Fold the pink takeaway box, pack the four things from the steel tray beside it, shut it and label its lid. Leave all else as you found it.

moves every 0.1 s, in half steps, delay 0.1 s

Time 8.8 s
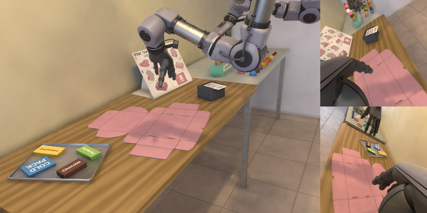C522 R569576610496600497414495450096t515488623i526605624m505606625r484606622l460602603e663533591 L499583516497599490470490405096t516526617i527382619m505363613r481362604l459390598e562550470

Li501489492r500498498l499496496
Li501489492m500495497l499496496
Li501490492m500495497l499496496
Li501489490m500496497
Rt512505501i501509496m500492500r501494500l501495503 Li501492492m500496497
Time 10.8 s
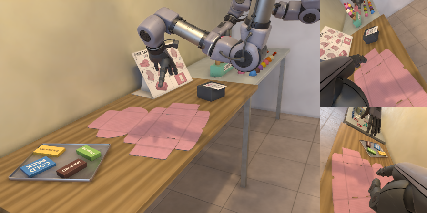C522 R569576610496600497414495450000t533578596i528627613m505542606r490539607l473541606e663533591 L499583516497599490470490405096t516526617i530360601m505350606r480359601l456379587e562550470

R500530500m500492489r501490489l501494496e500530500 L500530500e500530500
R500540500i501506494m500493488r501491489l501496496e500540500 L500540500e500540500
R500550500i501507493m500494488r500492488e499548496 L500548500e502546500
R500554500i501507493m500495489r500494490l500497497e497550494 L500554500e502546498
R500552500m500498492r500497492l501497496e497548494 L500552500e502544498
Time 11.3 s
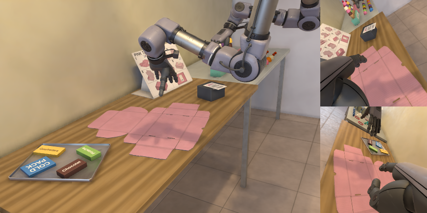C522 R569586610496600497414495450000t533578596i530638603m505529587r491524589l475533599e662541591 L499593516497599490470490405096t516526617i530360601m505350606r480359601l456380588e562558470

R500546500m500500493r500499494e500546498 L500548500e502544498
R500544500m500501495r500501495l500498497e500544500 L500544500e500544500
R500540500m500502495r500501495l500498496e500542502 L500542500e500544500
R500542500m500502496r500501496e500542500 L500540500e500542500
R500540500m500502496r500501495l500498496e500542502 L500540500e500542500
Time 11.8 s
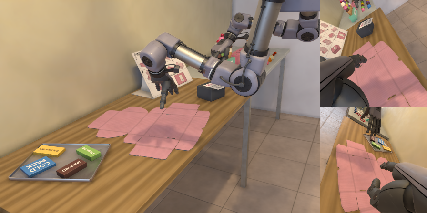C522 R569597610496600497414495450000t533578596i530640601m505530577r490523580l476528593e662553590 L499605516497599490470490405096t516526617i530360601m505350606r480359601l456380588e562570469

R500542500m500502496r500501496l500498496e500542502 L500540500e500542500
R500542500m500503496r500502496l500499496e500544500 L500544500e500544500
R500544500m500503496r500502496l500499496e500544500 L500544500e500544500
R500542500m500503496r500502496l500499496e500542502 L500542500e500544500
R500542500m500503496r500502496l500499496e500542502 L500542500e500544500
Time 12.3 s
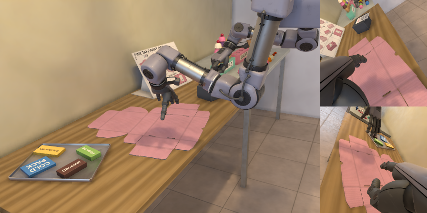C522 R569609610496600497414495450000t533578596i530640601m505534570r490526573l476526587e662564590 L499616516497599490470490405096t516526617i530360601m505350606r480359601l456380588e562581469

R500544500m500503497r500502496l500499496e500544500 L500544500e500544500
R500542500m500503497r500502496l500499496e500542500 L500542500e500542500
R500542500m500503497r500503496l500500496e500542500 L500542500e500542500
R500538500m500503497r500503497l500500496e502540504 L500538500e500542502
R500528500r500503497l500500496e505534507 L500528500e498540502
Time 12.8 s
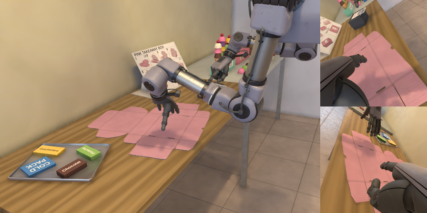C522 R569620610496600497414495450000t533578596i530640601m505539565r490530566l476525580e662575590 L499627516497599490470490405096t516526617i530360601m505350606r480359601l456380588e562592469

R500514500r500503497l500500496e503518508 Le498524502
Rr500503497l500500496
Rr500503497l500500496
Rr500503497l500501496 L500504500
Rr500503497l500501496
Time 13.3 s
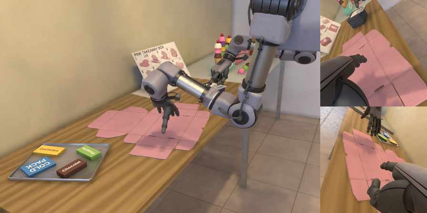C522 R569622610496600497414495450000t533578596i530640601m505540563r489535561l476525574e663580591 L499629516496599491470490405096t516526617i530360601m505350606r480359601l456380588e562597470

Rl500501496
Rl500501496 L500524498
Rl500501496 L498560496
Rl500501496 L497580492
Rl500502497 L495576493
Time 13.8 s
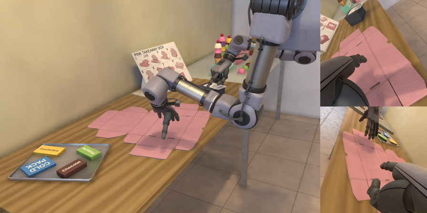C522 R569622610496600497414495450000t533578596i530640601m505540563r489537559l475527567e663580591 L499637516497599490470490405096t516526617i530360601m505350606r480359601l456380588e562597468

Rl500502497 L496564497500500502500
Rl500502497 L498554500
Rl500502497 L500548500
Rl500502497 L500542500
Rl500502497 L500528500
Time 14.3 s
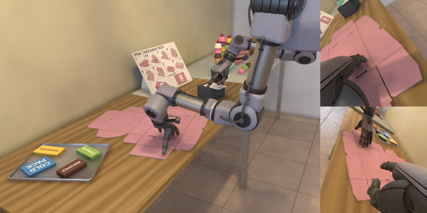C522 R569622610496600497414495450000t533578596i530640601m505540563r489537559l475530562e663580591 L498652515496599490470490405096t516526617i530360601m505349605r480359601l456380588e562598466

Rl499502497 L502518500m500504504
Rl499502497 L504514501496500501500m500508507
Rl499502497 Lt499500500m500511510
Rl499503497 Lt499499500m500512511
R497500508 L509514491494502501500t499498501m500508509
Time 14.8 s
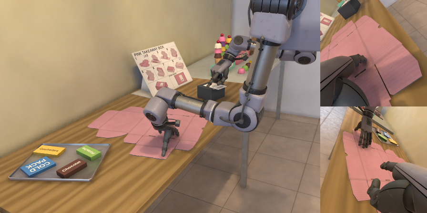C522 R568622610496600497414495450000t533578596i530640601m505540563r489537559l474533557e663580591 L498653515496600493469492405096t517528616i530360601m505349603r480359601l456380588e562598465

R490502519498500502500l499502498 L519518477492506501500t500496502m500506507
R487502528497500504500 L530518464492508499500t500497502
R489504528497500504500 L544520450492514499500
R491506525499498504500 L553520439494518497500t502501500m500504504
R489508524499498504500 L554518436494518497500m500507506
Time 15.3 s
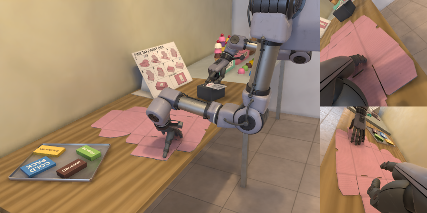C522 R565623617493600496414492450000t533578596i530640601m505540563r489537559l473536554e659580593 L501653510494600493464491407096t512525617i530360600m505347602r480359601l456380588e565599461

R489506526499500504500 L553518439494518497500t506502499m500509508
R491506525497500504500 L553518441496516497500t506501500m500513513
R489506528 L549518445496516497500t505499501i500500501m500512512
R487506528499500504500 L544518452494514499500t505500500i500502502m500511511
R489506526499500504500 L533518461494512499500
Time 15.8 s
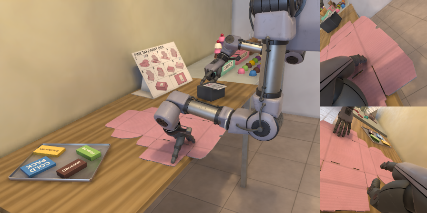C522 R561624624489599494415487449000t533578596i530640601m505540563r489537559l473536554e653580596 L511653500494600494454491412096t511526617i530359600m505347602r480359601l456380588e572600451

R491506525497500504500 L526518470
R491508523
R489506524499498504500
R494506515
R501504506
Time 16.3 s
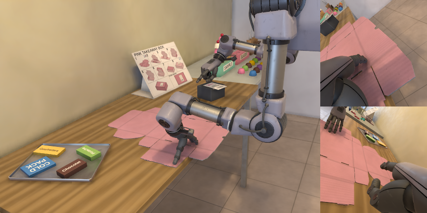C522 R556625631485598491416483449000t533578596i530640601m505540563r489537559l473536554e645580598 L512653498493600494452492413096t511526616i530361601m505347602r480359601l456380588e574600448

hold
hold
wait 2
R507504493
R509506491
R511506491
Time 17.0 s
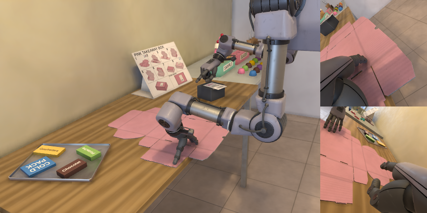C522 R556625632485598492416483449000t533578596i530640601m505540563r489537559l473536554e644580599 L512653498494600494452492413096t511526616i530361601m505347602r480359601l456380588e574600448

hold
hold
hold
B500504500
B499515500
B498527499
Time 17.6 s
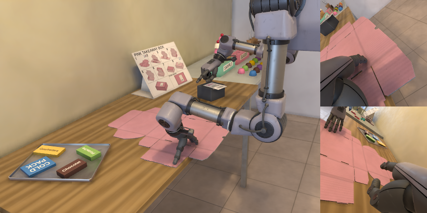C522 R557625632485599492416483449000t533578596i530640601m505540563r489537559l473536554e645580598 L512653498494600494452492413096t511526616i530361601m505347602r480359601l456380588e574600448

B498532499
R498506486498500500500 L502522467t506509497i500498499m500506507 B498525499
Lt507520491m500506506
Lt507525492i500499499m500505505
Lt507522493
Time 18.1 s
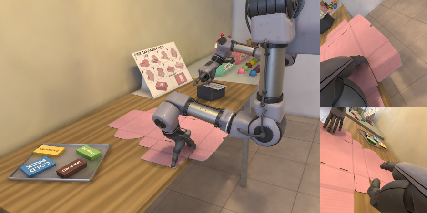C522 R552625621485598491416483449000t533578596i530640601m505540563r489537559l473536554e640580588 L509652489491599491450487414096t510503625i530359600m505349605r480359601l456380588e571599442

Lt507523492i500498498m500508507
Li501496495m500507506
hold
hold
R499542492 L503514463499500496500
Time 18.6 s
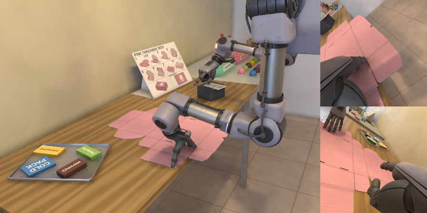C522 R552625622485598492416483449000t533578596i530640601m505540563r489537559l473536554e640580588 L509652489491599492450488414096t510506624i530360601m505351606r480359601l456380588e571600442

R499582492 L504526439499500492500
R498602488 L504528425501502492500t505519492m500501501
R499592496 L505518429t501505497i501495494m500507507
R502560500 L506514439496506499500t500505496m500510511r500502502
R502524498 L505510447496506501500t500502499i501495494r501505505
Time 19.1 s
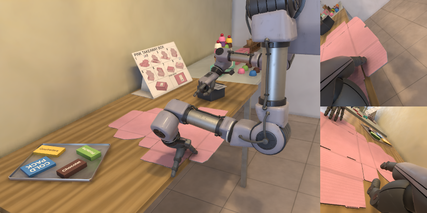C522 R552643622485598491416482449000t533578596i530641600m505540563r489537559l473536554e633585584 L509654479494600493450492414096t517526617i530359600m505343597r480356598l456380588e569599429

L505510461502506512500t500498501i500500499m500513513r501508508
L503510477507502521500i500503503m500513513r501511510
L505510489512502527500t500498501i499505506m500513511r501513512
L503510492512502527500m500509508r501513512
L501508490506502517500m500503503
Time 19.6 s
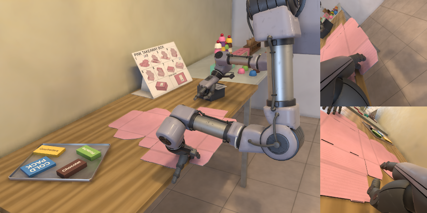C522 R552645622485598491416483449000t533578596i530641600m505540563r489537559l473536554e631585583 L510656474483599501449492414096t516527617i530358598m505355610r480357599l456380588e573596418

R499502496 Lm500493494
Lm500487488
Lm500487487r501509509
L501504492496500502500m500488487
Lm500493490
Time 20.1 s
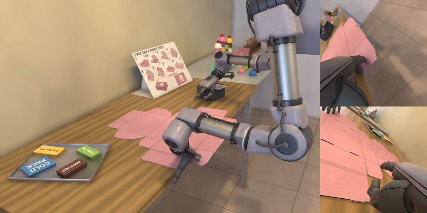C522 R552645622485598491416483449000t533578596i530641600m505540563r489537559l473536554e631585583 L510656473476597505450492414096t517526617i530360601m505348604r480358600l456380588e576595415

R500500498 Lm500501501r501510509
R496500501 Li500499498m500506507r501509508
R496500502 Li500497496m500507509r501508507
Lm500505506
R500500498 Li500500499m500504504
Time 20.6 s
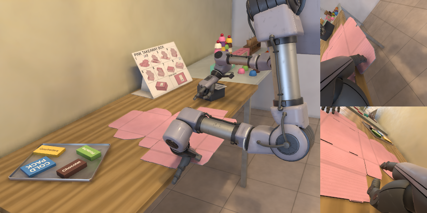C522 R551645622485598491416483449000t533578596i530641600m505540563r489537559l473536554e630585583 L510656473476597505450492414096t517526617i530358598m505347603r480358600l456380588e577595415

Li500502502m500506505
Li500502503m500506506r501509508
Lm500507506
L499502494m500506506r501510509
L499484494i500501501m500505504r501510509
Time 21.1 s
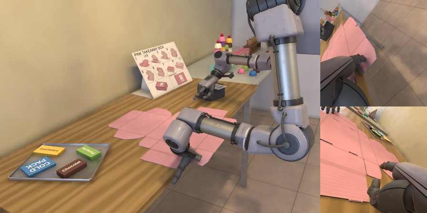C522 R551645622485598491416483449000t533578596i530641600m505540563r489537559l473536554e630585583 L510656473476597505450492414096t517526617i530359600m505353608r480358600l456380588e577595415

L500460498m500501502r501510509
L501456522491498495500m500497498
L503468552490496487500m500495496r500495496
L503482582489496481500r499492493
L502488593487496479500r499492493
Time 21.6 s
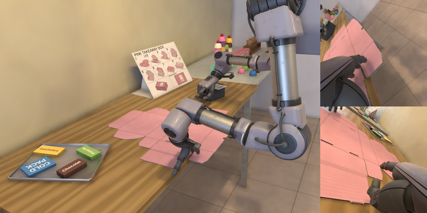C522 R551645622485598491416483449000t533578596i530641600m505540563r489537559l473536554e631585583 L510649479481598500451490413096t517526617i530360601m505351607r481365607l456380588e576598429

L503494586487494479500
L503500572488494483500r500498498
L504516544493496489500
L501530522
L501538504
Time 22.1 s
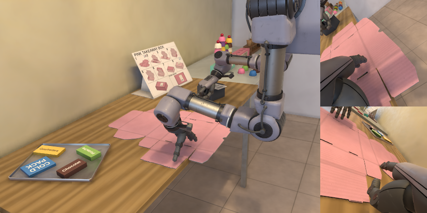C522 R551645622485598491416483449000t533578596i530641600m505540563r489537559l473536554e631585583 L511649496495599491453490413096t516526617i530360601m505350606r480359601l456380588e573599451

L500538500
L500528500m500501500
Lm500502502
L504520501t499500500m500504504
Lt499501499m500509508
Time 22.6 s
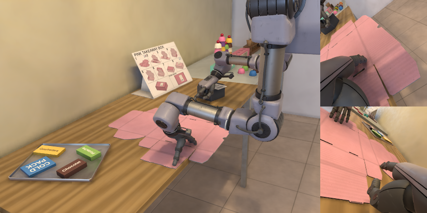C522 R551645622485598491416483449000t533578596i530641600m505540563r489537559l473536554e630585583 L511654497495600493452492413096t517528616i530360601m505347602r480358601l456380588e571599450

L504520499m500512511
L505520491t499500500m500512512
L504518481494500503500m500508509
L505518473
L504520467492502501500
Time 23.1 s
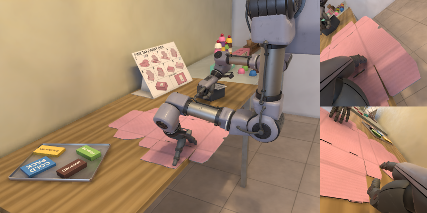C522 R551645622485598491416483449000t533578596i530641600m505540563r489537559l473536554e630585583 L511653497495600494452493412096t516529615i530360601m505348603r480358601l456380588e572599449

L504520469
Lt502499501m500506506
Lt501502499m500510509
Lt502504498m500512512
L507520475t502504498i500502502m500513513r500501501
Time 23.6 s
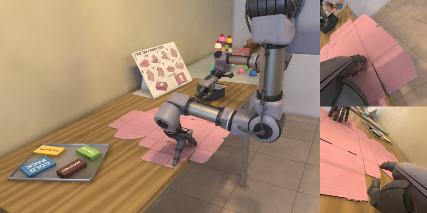C522 R551645623485598491416483449000t533578596i530641600m505540563r489537559l473536554e630585583 L511653495494599492453490412096t514525618i530359600m505345600r480358600l456380588e573599448

L508520469
L511520464i500503503m500513513r500502502
L515520460
L517522458
L515522462
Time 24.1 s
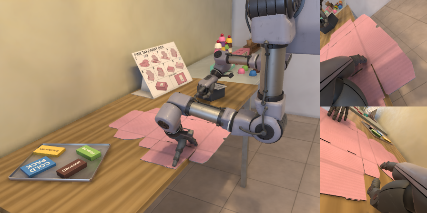C522 R551645623485598492416483449000t533578596i530641600m505540563r489537559l473536554e630585583 L512653494494600493453491412096t511524618i530360601m505346601r480359601l456380588e574599446

hold
hold
hold
L505522461
L500522450
L495522442
